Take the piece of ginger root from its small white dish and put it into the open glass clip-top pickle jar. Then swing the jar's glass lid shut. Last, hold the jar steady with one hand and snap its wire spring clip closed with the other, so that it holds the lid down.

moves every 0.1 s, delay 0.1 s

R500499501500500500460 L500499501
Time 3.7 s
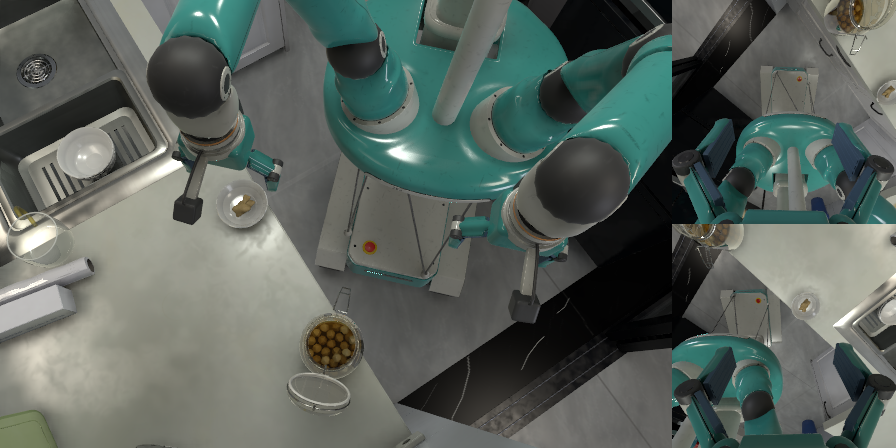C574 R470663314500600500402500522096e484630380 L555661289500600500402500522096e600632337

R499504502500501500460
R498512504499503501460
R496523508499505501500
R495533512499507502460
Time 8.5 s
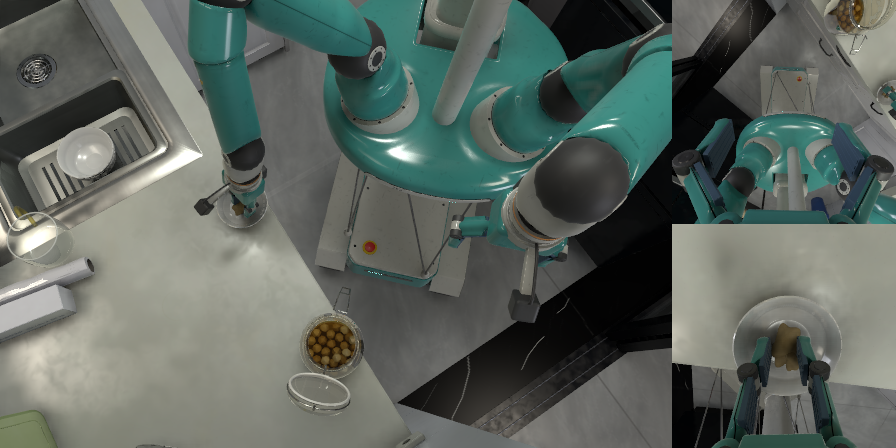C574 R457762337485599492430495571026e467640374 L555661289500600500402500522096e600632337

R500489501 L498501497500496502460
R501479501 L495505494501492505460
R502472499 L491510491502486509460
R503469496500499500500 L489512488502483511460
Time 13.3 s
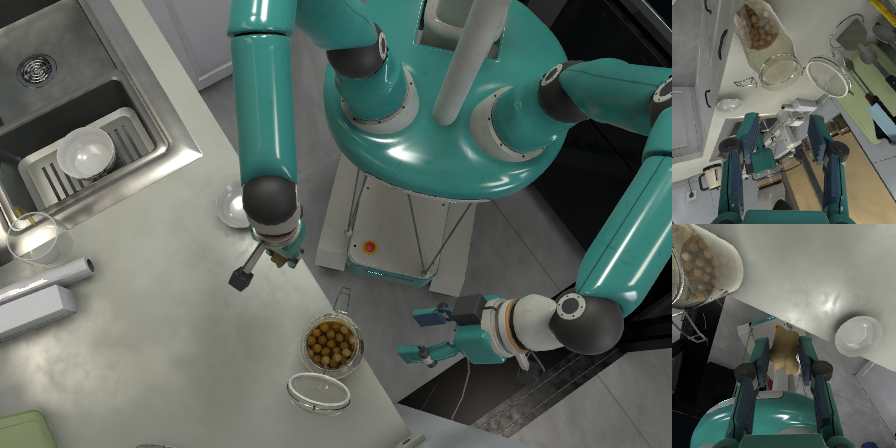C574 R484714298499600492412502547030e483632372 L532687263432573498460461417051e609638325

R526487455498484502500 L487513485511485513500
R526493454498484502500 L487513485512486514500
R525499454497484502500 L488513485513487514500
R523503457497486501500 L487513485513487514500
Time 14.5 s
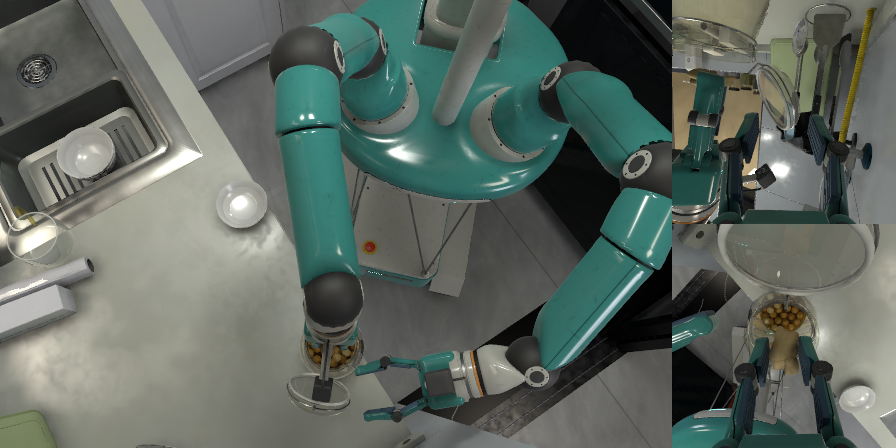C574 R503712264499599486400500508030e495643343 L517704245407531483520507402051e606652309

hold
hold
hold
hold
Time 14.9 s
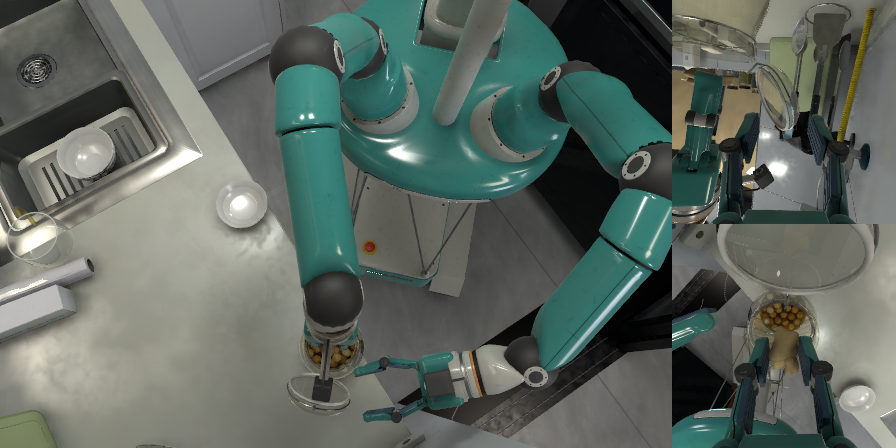C574 R503712264499599486400500508030e495643343 L517704245407531482521508403051e606652309

L500497502
hold
L500497502
hold
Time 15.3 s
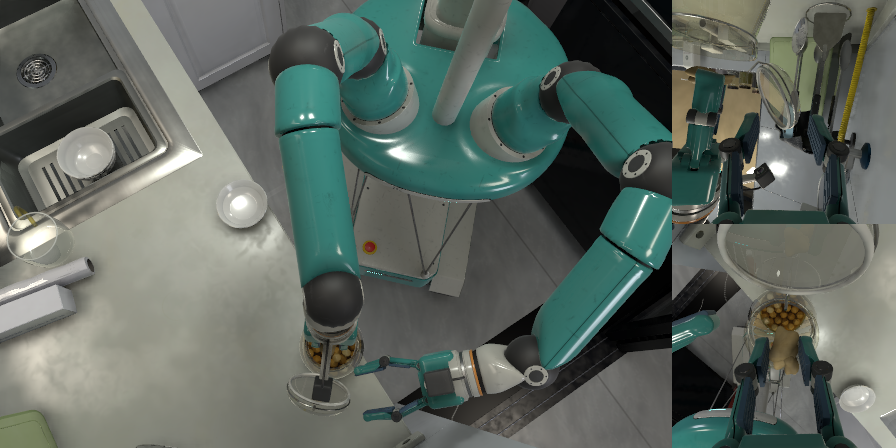C574 R503712265499599486400500509030e495643343 L517703245407531482521508403051e606652309

hold
hold
R501505500
R501512499
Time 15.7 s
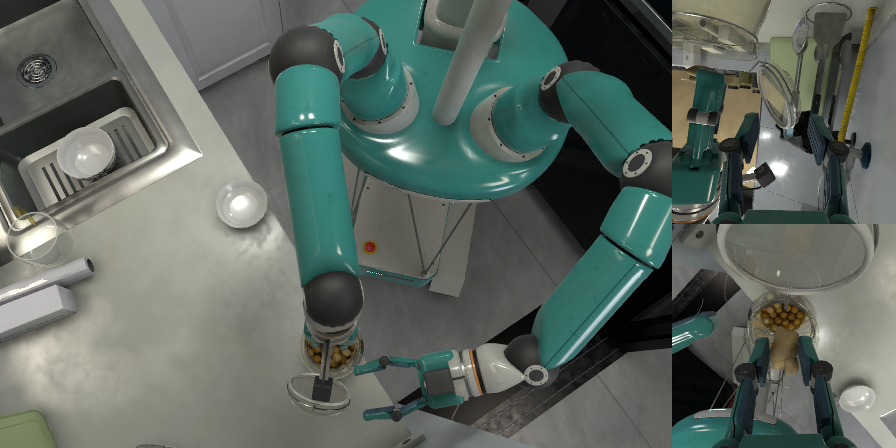C574 R503712264499599486400500509030e495643343 L517703245407531482521508402051e606652309

R501515499
R501514499
R500514499
R500513498
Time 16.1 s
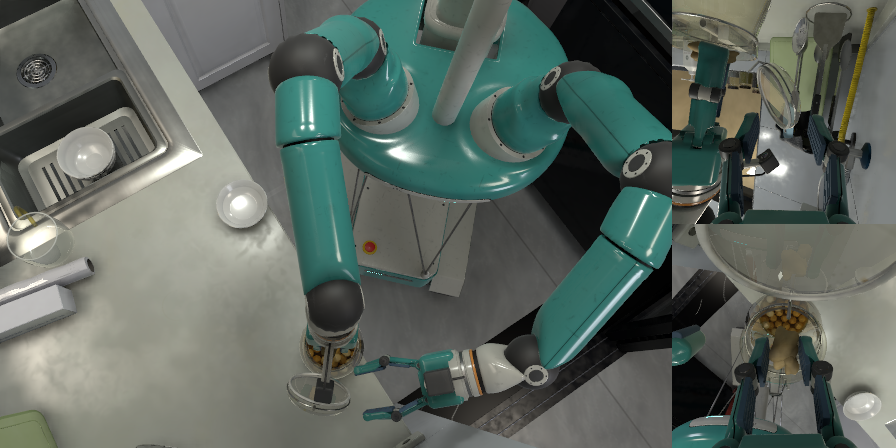C574 R503719264499599486400500508030e495645342 L517703245407531482521508402051e606652309

R500512498
R500512499
R500512499
R500510499500500500510
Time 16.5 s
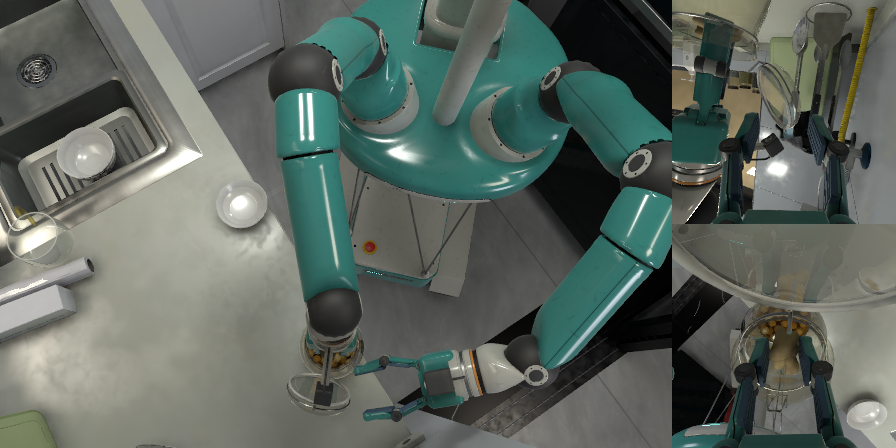C574 R503725263499599486400500509030e494647339 L517703245407531482521508403051e606652309

R500505500
hold
hold
R500497501
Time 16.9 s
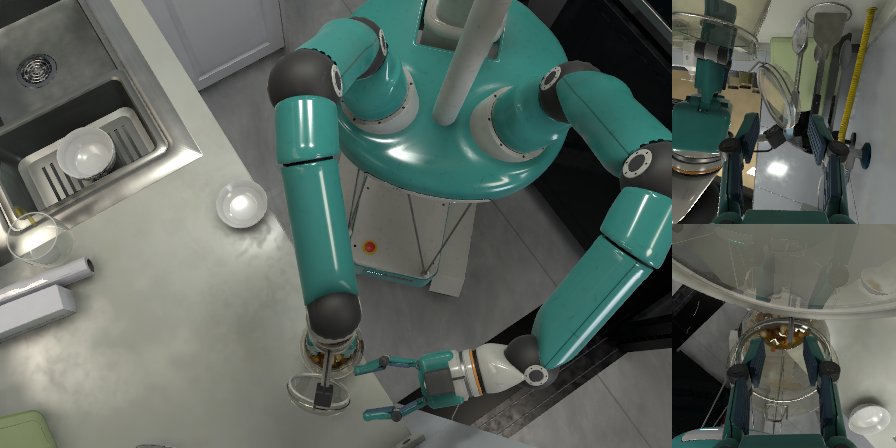C574 R503727262499599486400500509040e494648338 L517703245407531482521508402051e606652309

R500491501
R501483503
R501478504
R501475505
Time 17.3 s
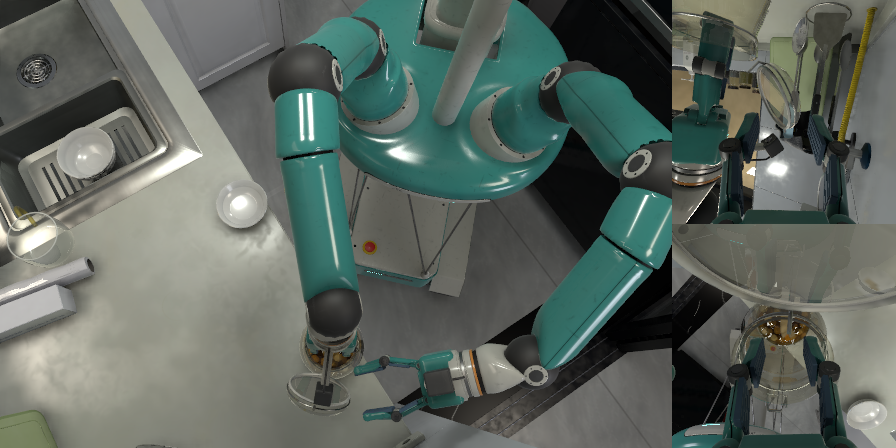C574 R503722263499599486400500509040e494646340 L517703245407531482521508402051e606652309

R501472506
R501471508499500500500
R505480522496502500500
R510489536494504501500
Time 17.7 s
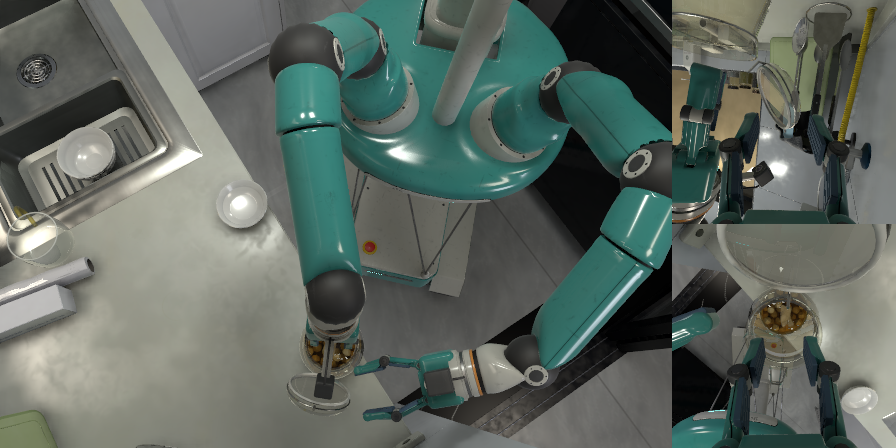C574 R503712266499599485400500509040e495643344 L517703245407531483521508402051e606652309

R512495545492504501500
R513499548491505501500
R512504547491506502500
R511509544491506502500
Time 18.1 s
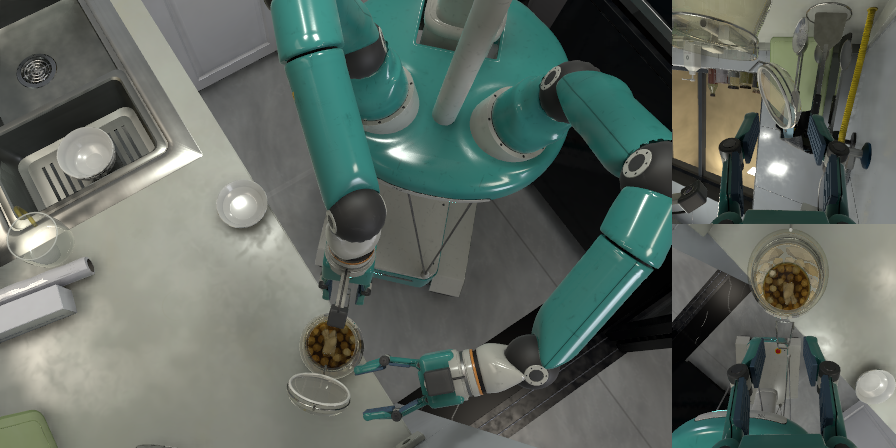C574 R509711285495596472401500516040e492632364 L517703245407531483521508402051e606652309

R508522529491505502500
R503533513491505502500
R501531502494504501500
R500521498497503500500
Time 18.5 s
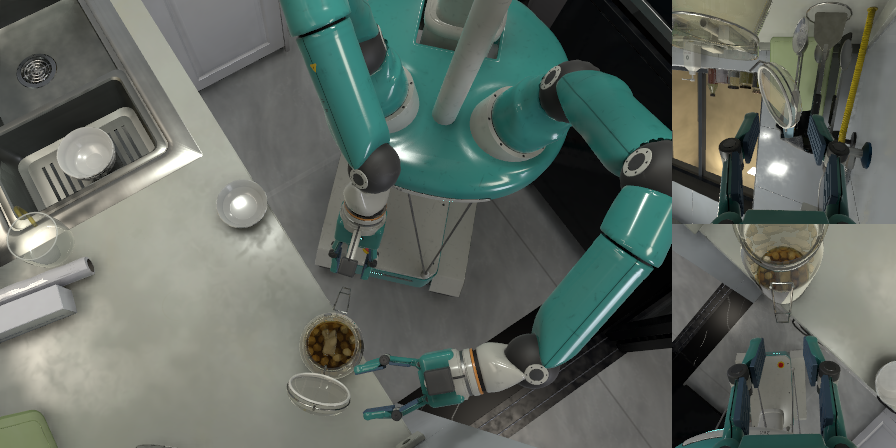C574 R511722296490591460403499524040e492629374 L517703245407531482521508402051e606652309

R500510499498501500500
hold
hold
hold
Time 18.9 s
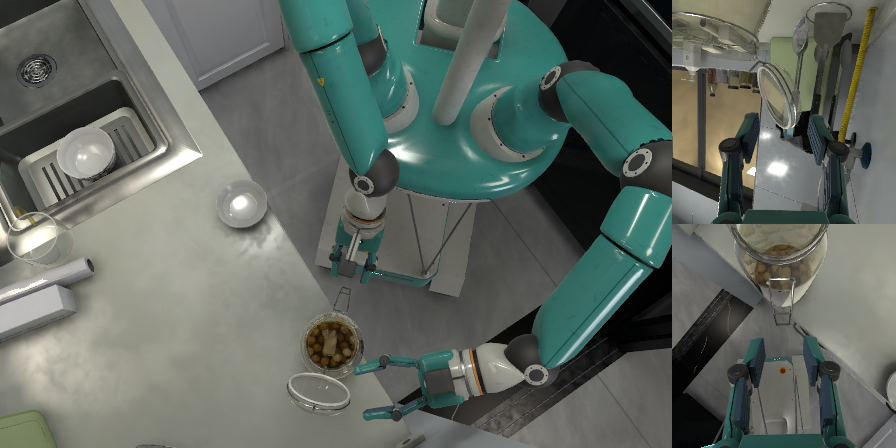C574 R511726295489590457403500525040e492629371 L517703245407531482521508402051e606652310

hold
hold
hold
L493501499
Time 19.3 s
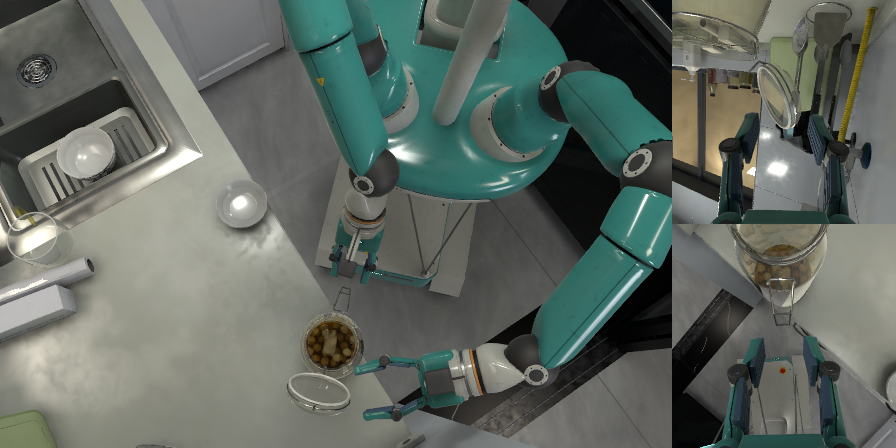C574 R511726295489590457403500525040e492629371 L517703245407531482521508402051e606652309

L484503497
L479503496
L478503496
L481502499
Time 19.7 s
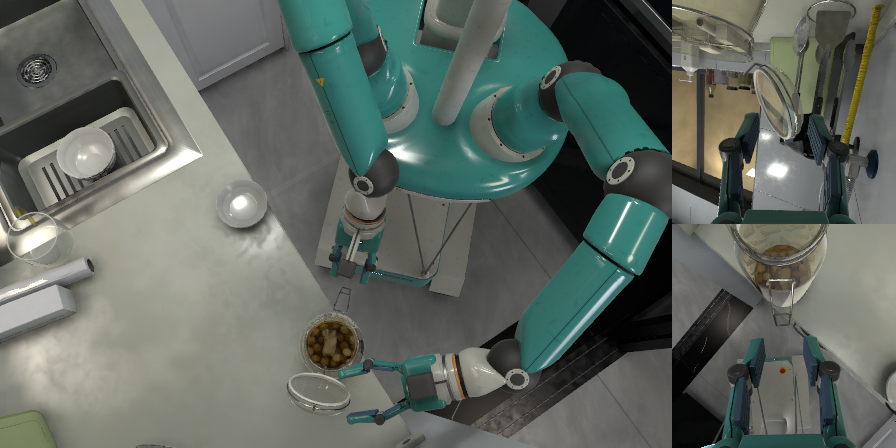C574 R511726295489590457403500525040e492629371 L510705244407531483521508402051e602655308

L485500502499500500500
L493496507498501500500
L501493511496502500500
L504493514491504499500
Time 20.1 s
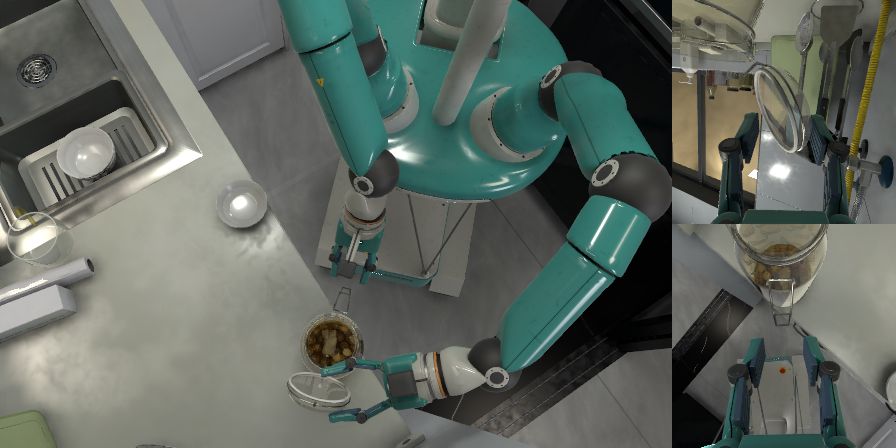C574 R511726295489590457403500525040e492629371 L505705245406531483520506402052e597656307

L504495514486506498500
L504496514482508497500
L504497515480510497500
L504498515479510497500
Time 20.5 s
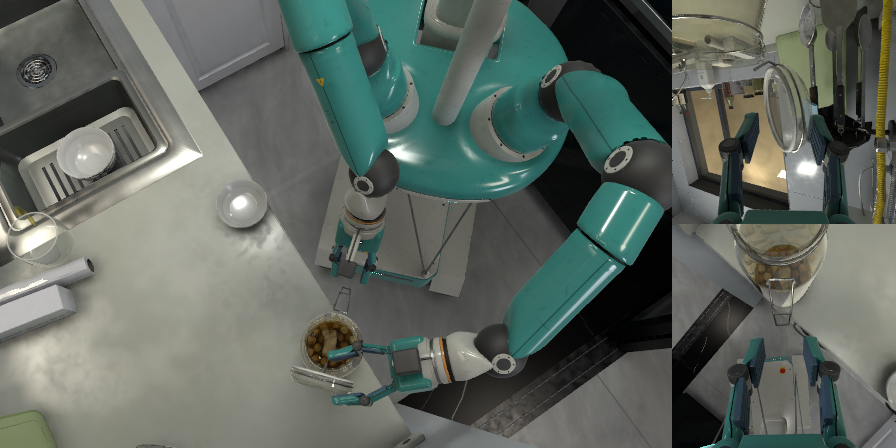C574 R511726295489590457403500525040e492629371 L507703251406531485510482402051e600652310

L504500514479510497500
L503501512479510497500
L503501510480510497500
L503500509480510498500
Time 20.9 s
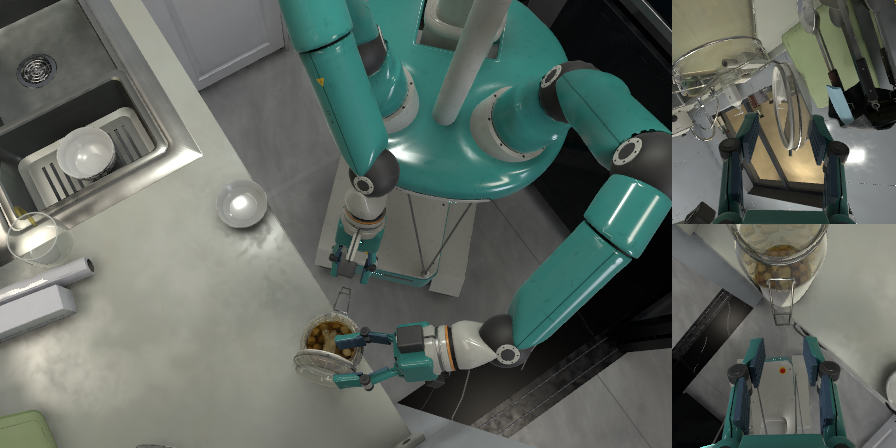C574 R511726295489590457403500525040e492629371 L508704256405531490494452412051e602650312

L503498508479510499500
L503498509479510499500
L503500511479510498500
L504503512480509499500
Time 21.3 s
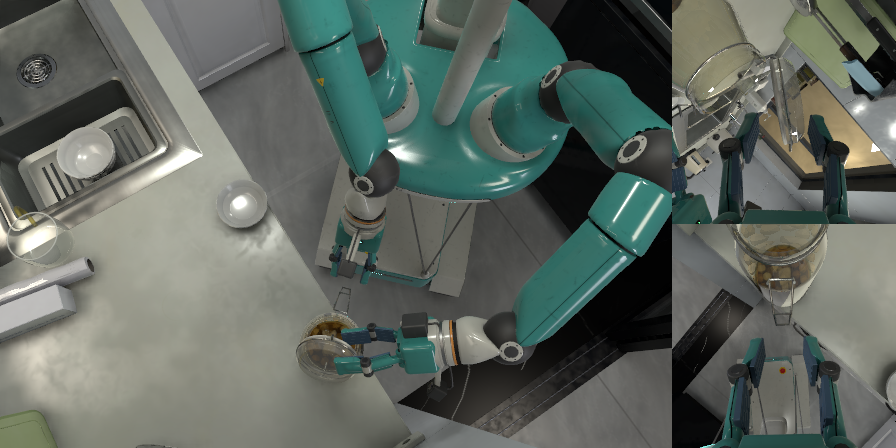C574 R511726295489590457403500525040e492629371 L509704260405530494481428434051e603649312

L504505513482509499500
L503506511484508499500
L502506510486506500500
L502506509488505500500
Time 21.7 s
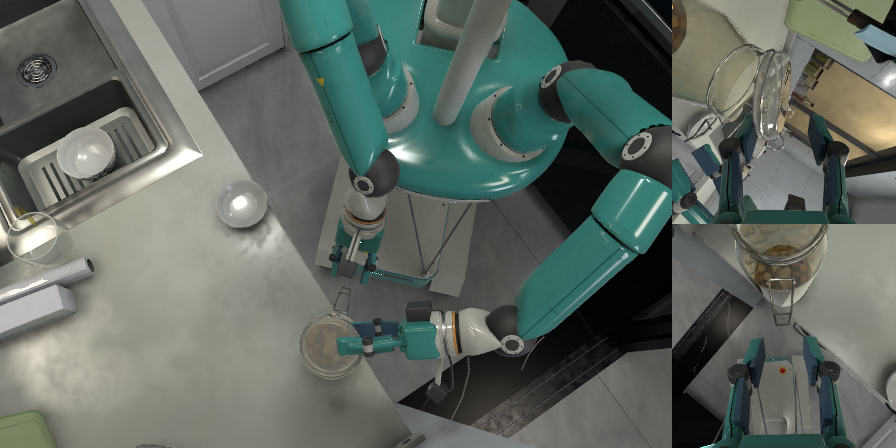C574 R511726295489590457403500525040e492629371 L511707265405531498473413458051e604648313

L503505507489505500500
L506504505492504500500
L509502503495502500500
L513500502
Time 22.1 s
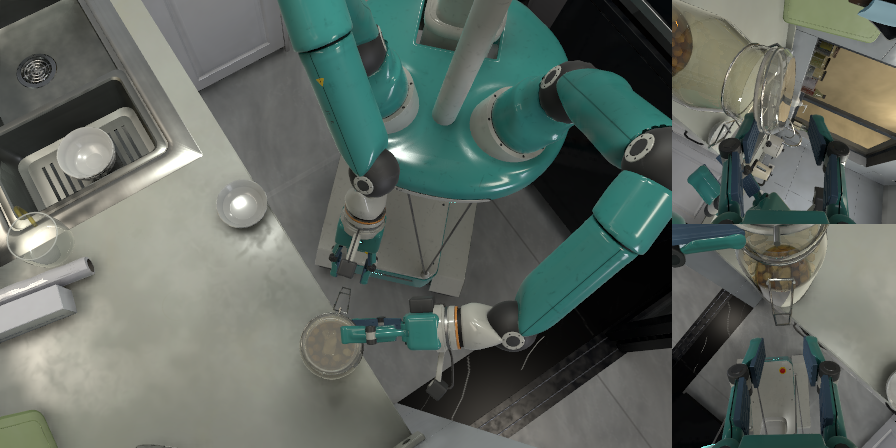C574 R511726295489590457403500525040e492629371 L513709268405531500471408473051e605649313

L515499501
L516499500
L515499500499501499523
L510500498494502499500
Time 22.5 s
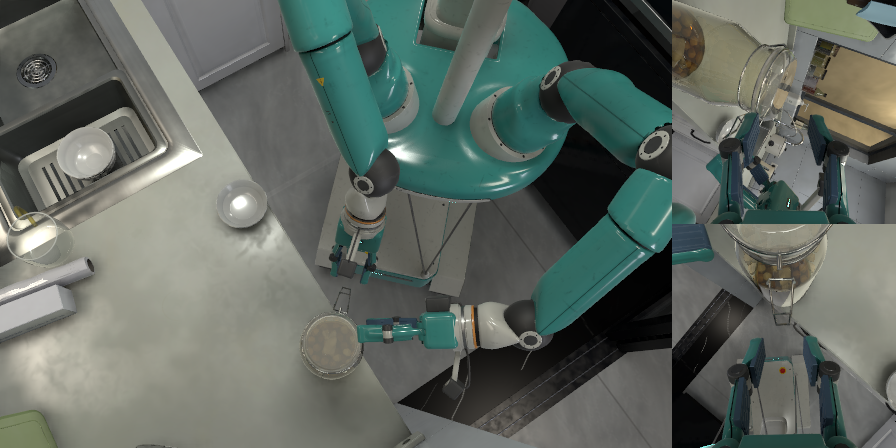C574 R511726295489590457403500525040e492629371 L519710268405531499471408474051e609648313

L506501495489504500500
L504502493484505500500
L503502491480506500500
L503502491478507500500
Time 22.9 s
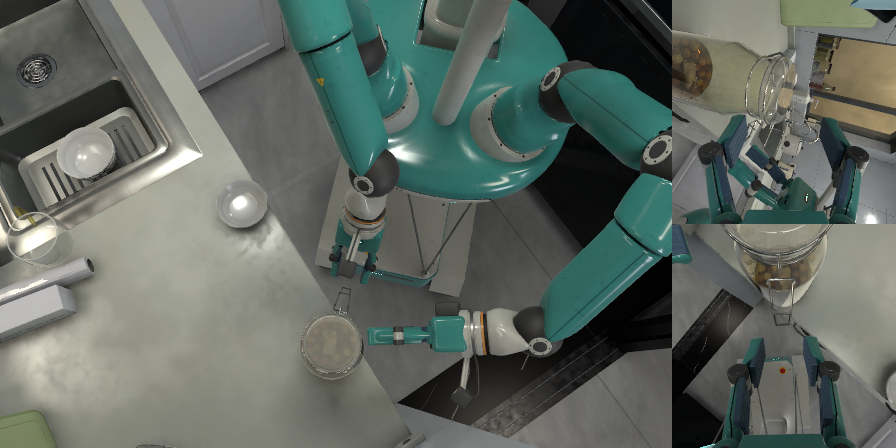C574 R511726295489590457403500525040e492629371 L522710265405531499469405494074e611648313

L502503490478507500500
L500504490478507500500
L498505490478507500500
L496506490478507500500
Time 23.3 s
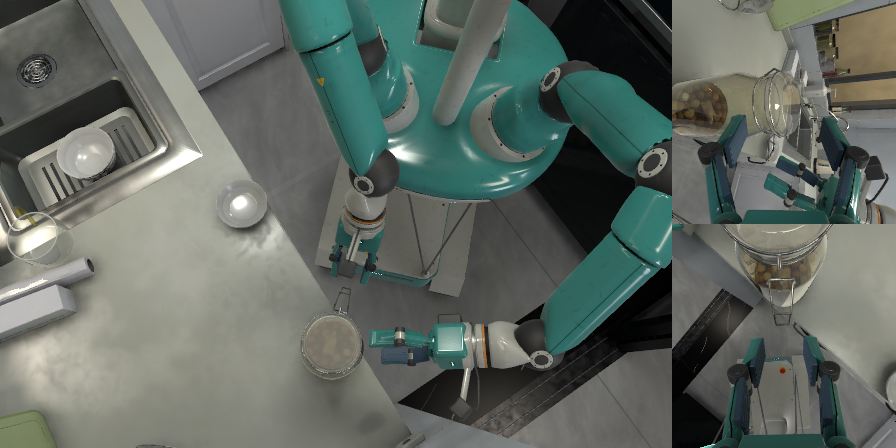C574 R511726295489590457403500525040e492629371 L522713261405531499470409530074e610651310

L495506490478507500500
L494506491479507500500
L494505492481506500500
L495504494485505500500
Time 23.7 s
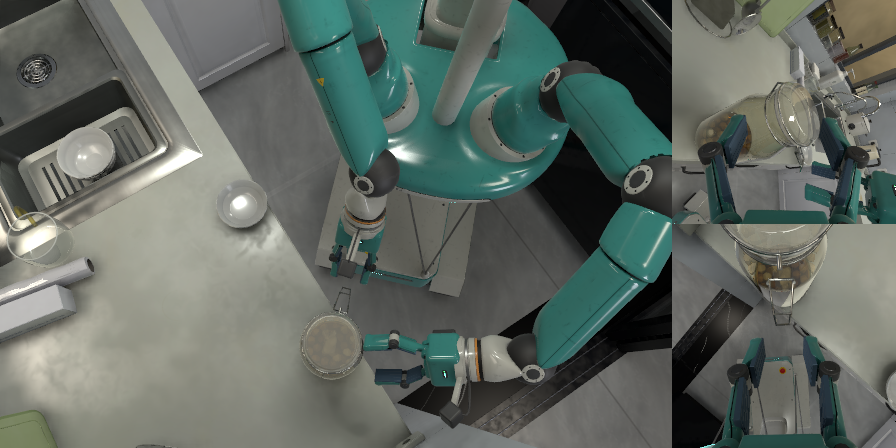C574 R511726295489590457403500525040e492629371 L520716256405531500475424560074e608656306

L497502496489503500500
L499500498
L500499500
L500499501500500500500
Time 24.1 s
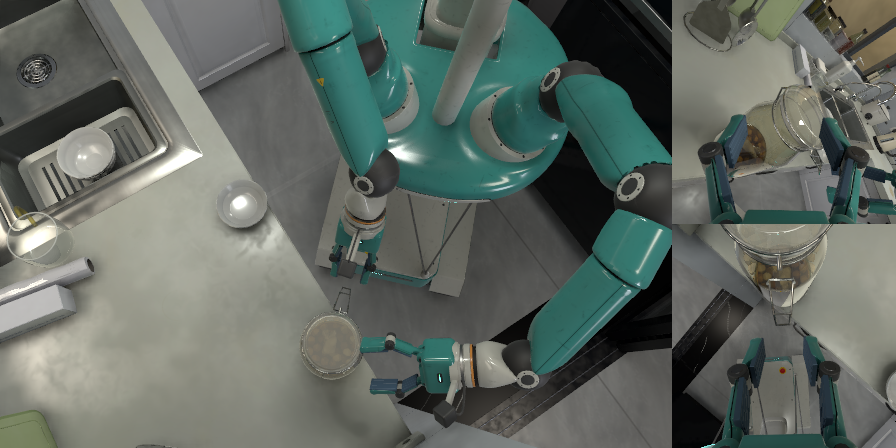C574 R511726295489590457403500525040e492629371 L519717254405531499478433571074e606658305

hold
R500499501500500500470 L499498500
L492499501
L484499501
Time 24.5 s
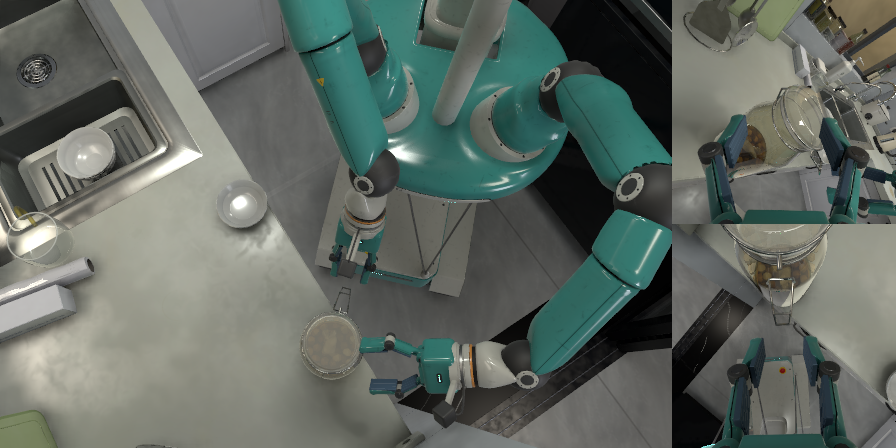C574 R511726295489590457403500525040e492629371 L518717254405531499478433571074e606658305

L478499501
L475499501
L475500502
R500499500 L476500502
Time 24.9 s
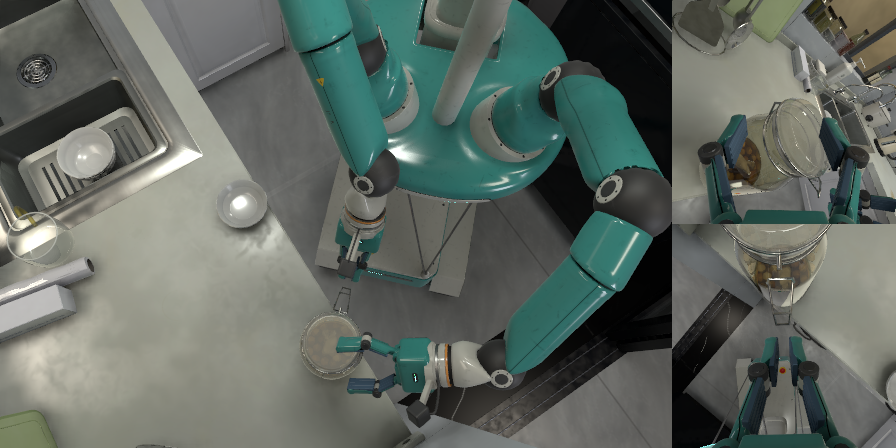C574 R511726295489590457403500525010e492629371 L507718255405531500478433571074e598661304

R499502498 L483502502
R499506495 L491504504
R499509494500501500500 L497505504
R498509494 L499506504
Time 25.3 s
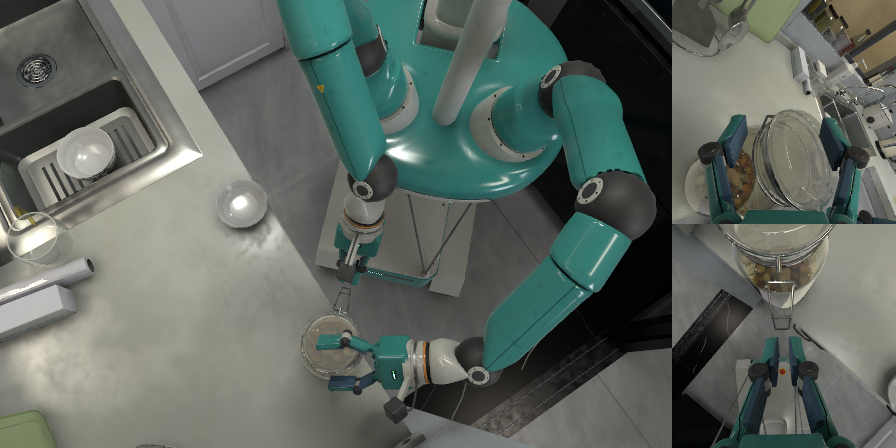C574 R511728293489590458403500525010e492630369 L502719256405531500478433571074e595662303

R498509494
R498506494
R499495496 L500505503
R500483499 L500506503
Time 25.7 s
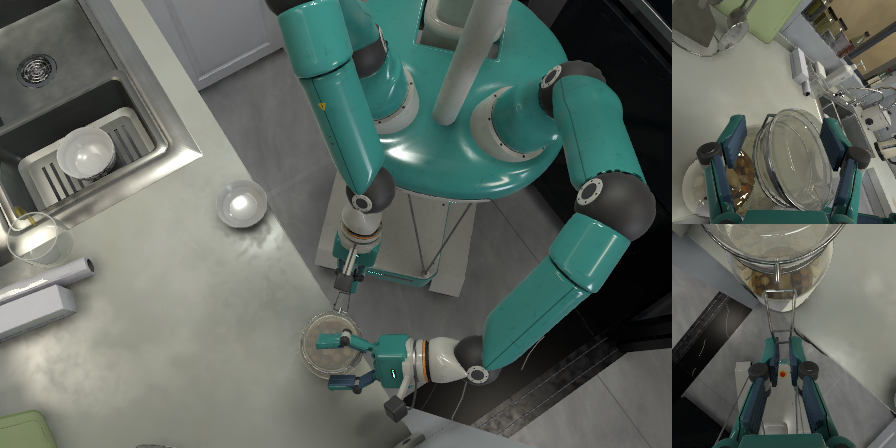C574 R510732291489590458403500526010e493632364 L502719256404530499478432570075e595662303

R500477498 L500507504
R499478496
R498481495 L500508503
R498482494 L500509503
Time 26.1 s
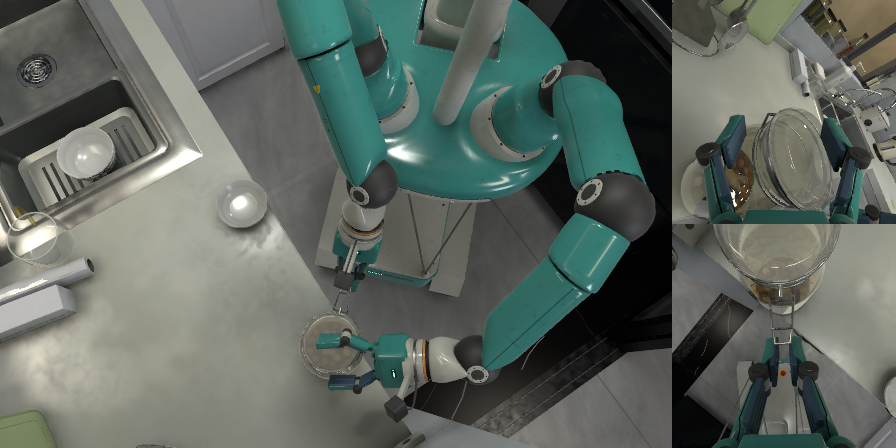C574 R510723290489590458403500526010e492630368 L502720256404529499479431569077e595662303

R497483492
R497486490
R496488488 L500508503498502497500
R496490487
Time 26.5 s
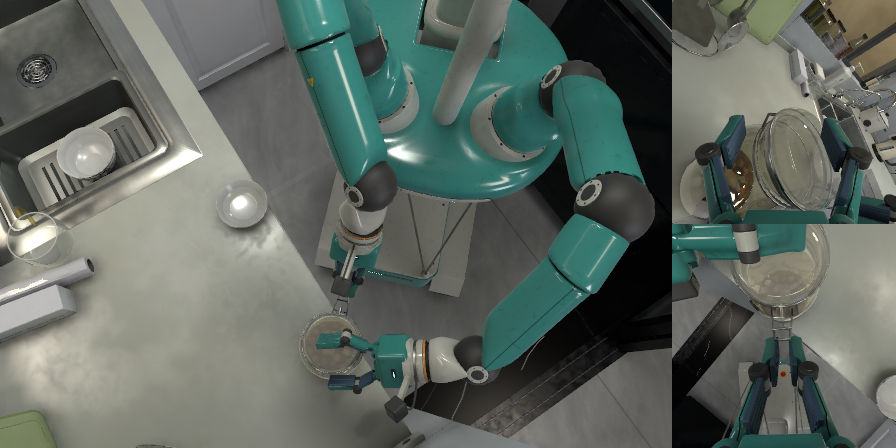C574 R509717286489590458403500526010e492630370 L502720256404529499479431569077e595663303

R497494490 L501508504
R499498494 L501509506
R499498494 L501509507
R498498493 L501509508
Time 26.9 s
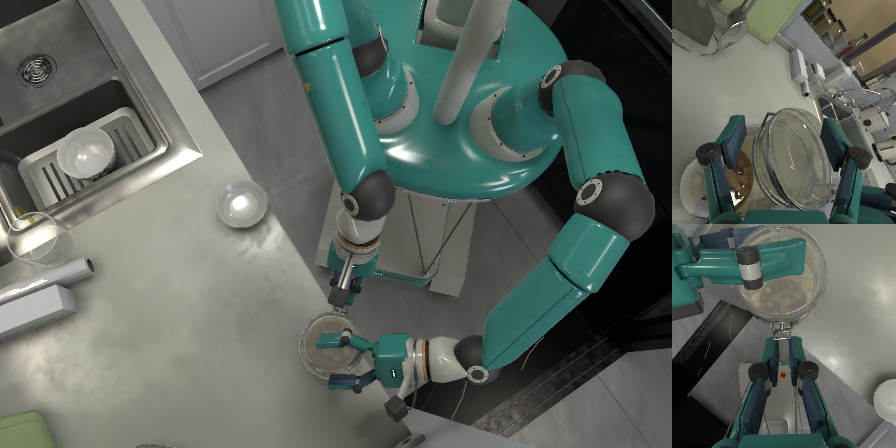C574 R508715283489590458403500526010e492630368 L502720256404529499479431569076e595663303

R498498492 L501509507
R497498492 L501509507
R497497491 L501509508
R497497489 L501509509
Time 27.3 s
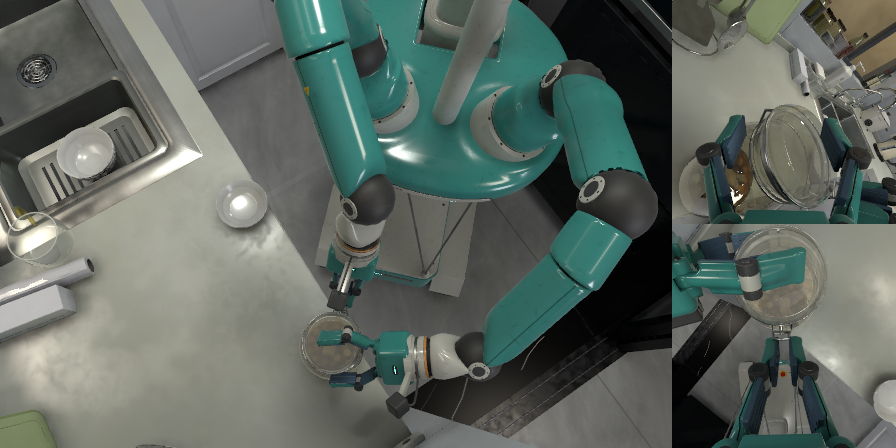C574 R508716283489591459403500526010e493631366 L502720257404529498478432570077e595662303

hold
hold
hold
hold
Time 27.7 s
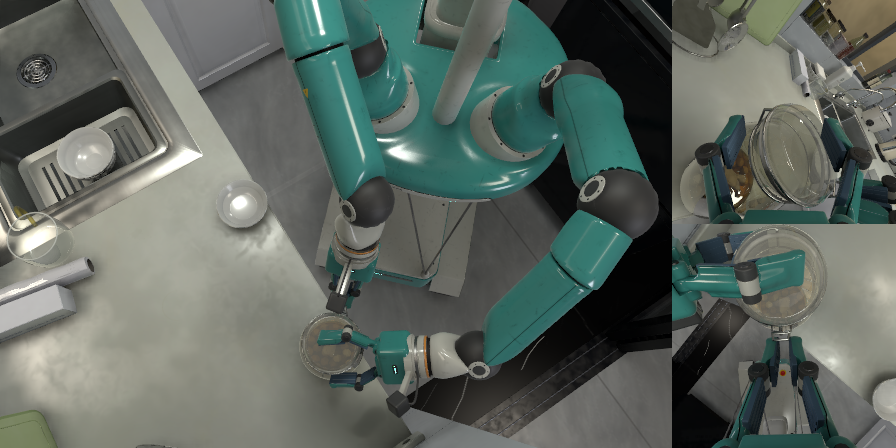C574 R508716282489591460404500526010e493631366 L502720257404528498478432570077e595662304

hold
hold
hold
hold
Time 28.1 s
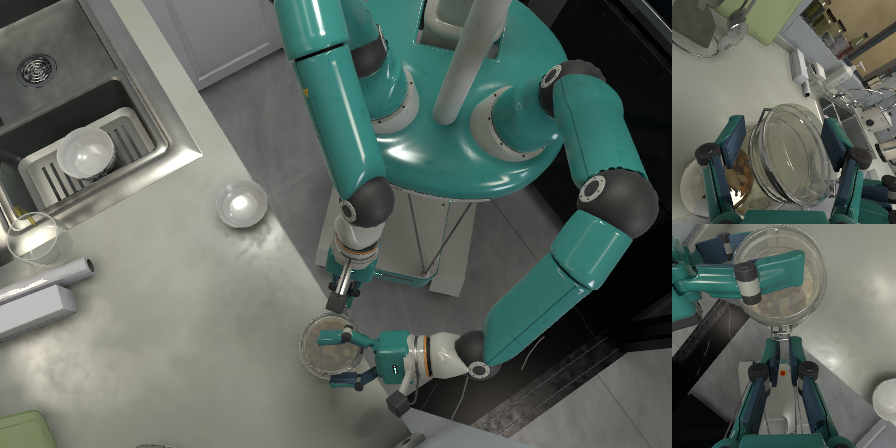C574 R508716282489591460404499526010e493631366 L502720257404529498478432571077e595662304

hold
hold
hold
hold
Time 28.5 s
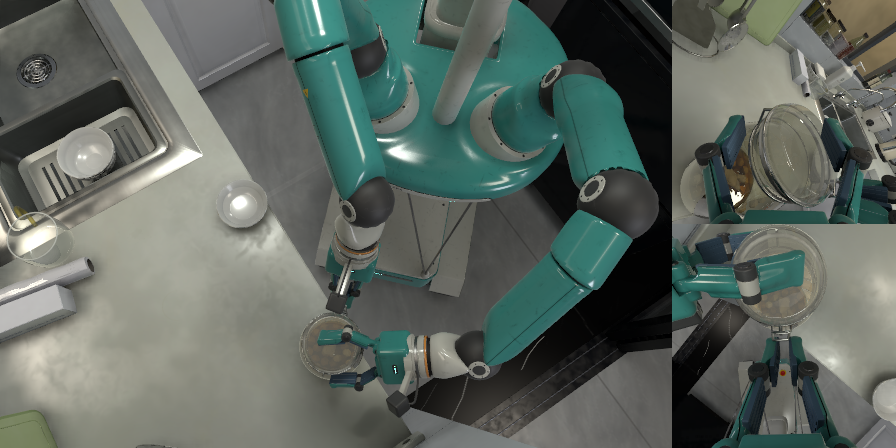C574 R508716282489591460404499526010e493631366 L502720257404529498478433571077e595662304

hold
hold
hold
hold
